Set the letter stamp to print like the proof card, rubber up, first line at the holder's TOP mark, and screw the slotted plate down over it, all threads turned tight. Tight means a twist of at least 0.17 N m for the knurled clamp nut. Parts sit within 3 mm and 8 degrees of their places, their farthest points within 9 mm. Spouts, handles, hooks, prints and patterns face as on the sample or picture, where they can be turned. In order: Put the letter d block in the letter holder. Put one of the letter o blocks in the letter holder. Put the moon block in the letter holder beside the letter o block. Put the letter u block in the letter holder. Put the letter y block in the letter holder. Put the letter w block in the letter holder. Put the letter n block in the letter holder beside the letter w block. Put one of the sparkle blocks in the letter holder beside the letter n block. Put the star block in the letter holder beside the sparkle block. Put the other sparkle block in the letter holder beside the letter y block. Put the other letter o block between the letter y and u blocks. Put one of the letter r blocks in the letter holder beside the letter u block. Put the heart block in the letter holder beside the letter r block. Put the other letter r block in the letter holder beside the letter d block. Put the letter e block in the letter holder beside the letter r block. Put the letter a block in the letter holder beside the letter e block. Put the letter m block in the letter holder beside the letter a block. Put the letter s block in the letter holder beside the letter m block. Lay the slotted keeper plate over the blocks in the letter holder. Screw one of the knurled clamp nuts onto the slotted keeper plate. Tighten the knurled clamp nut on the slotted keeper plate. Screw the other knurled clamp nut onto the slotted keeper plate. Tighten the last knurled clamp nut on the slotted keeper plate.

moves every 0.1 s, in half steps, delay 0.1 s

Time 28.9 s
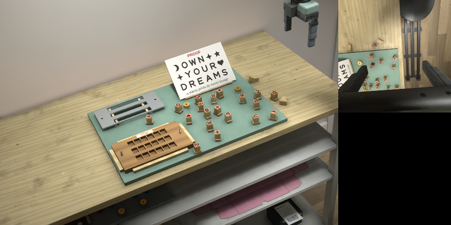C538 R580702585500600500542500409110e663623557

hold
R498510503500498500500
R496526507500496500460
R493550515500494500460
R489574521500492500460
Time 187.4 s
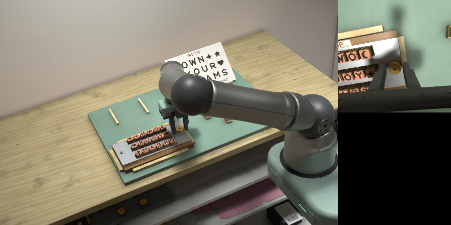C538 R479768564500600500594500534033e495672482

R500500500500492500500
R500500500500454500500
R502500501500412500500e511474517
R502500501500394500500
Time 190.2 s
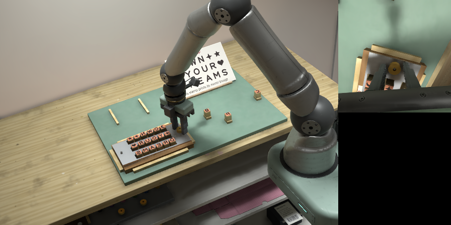C538 R479768564500600500585500447033e524639529

R500500500500392500500
R500500500500392500500
R500500500500398500500e513498520
R500500500500438500500
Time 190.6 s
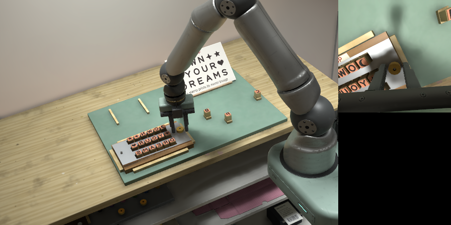C538 R479768564500600500595500530033e528638534

R501500498500480500492
hold
R500500500500500500492
hold
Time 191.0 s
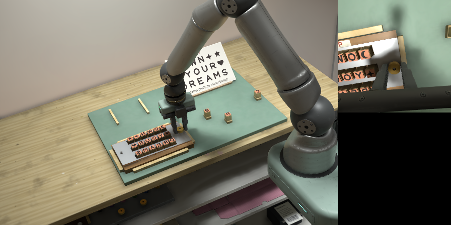C538 R480768564500600500594500534022e528638535

R500500500500500500492
hold
R500500500500508500500
R500502500500548500500
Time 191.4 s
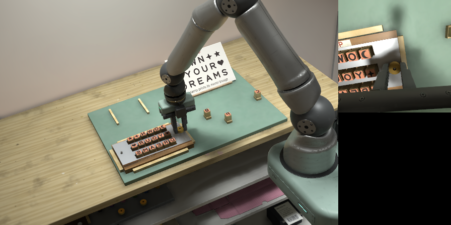C538 R480768564500600500595500532022e528638535

R500502500500588500500
R500502500500606500500
R500502500500610500500
R500502500500610500500
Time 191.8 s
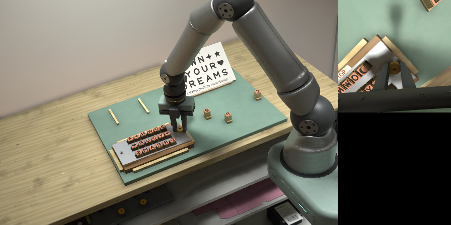C538 R479768564500600500591500459022e525639529

R500502500500610500500
R500502500500608500500e480506465
R500502500500608500500
R500502500500610500500
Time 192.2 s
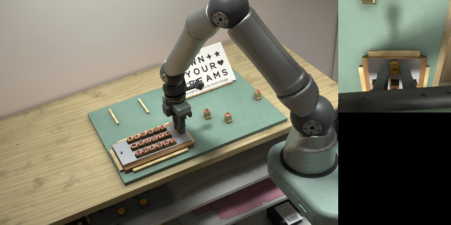C538 R479768564500600500531500405022e521640523

R500502500500610500500
R501502498500610500500
R501502498500610500500
R501502498500608500500
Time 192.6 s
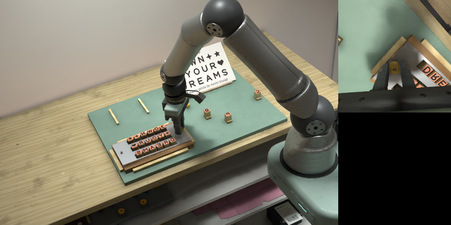C538 R479768564500600500449500414022e517642516

R501502498500608500500e472518458
R501502498500610500500
R501502498500610500500
R501502498498608499500
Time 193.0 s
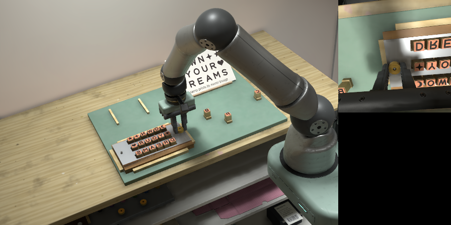C538 R479768564499600500402500480022e512646507

R499502497498610499500
R499502497500610500500
R499502497500608500500
R499502497500608500500e473536461
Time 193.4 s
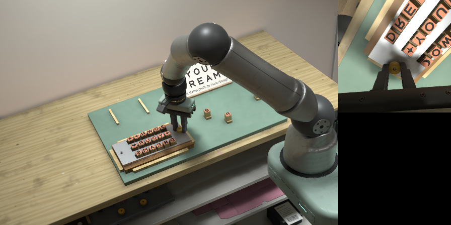C538 R480768564500600500419500559022e507651499

R499502497500610500500
R498502499500610500500
R498502499500610500500
R500502500500608500500e476540468
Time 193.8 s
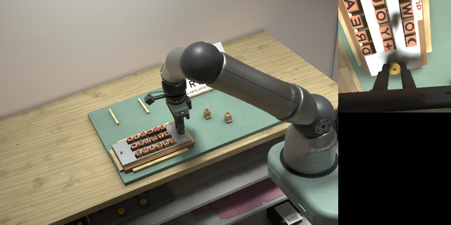C538 R480768564500600500490500600022e501659491

R500502500500608500500
R500502500500610500500
R500502500500610500500
R500502500500610500500e482542476
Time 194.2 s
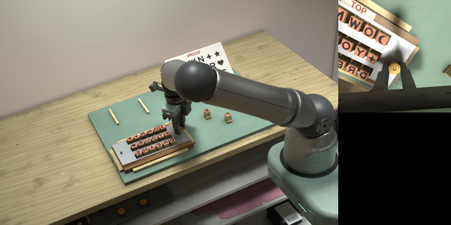C538 R479768564500600500567500574022e497667485

R500502500500602500500
R500502500500562500500
R502502501500522500500
hold
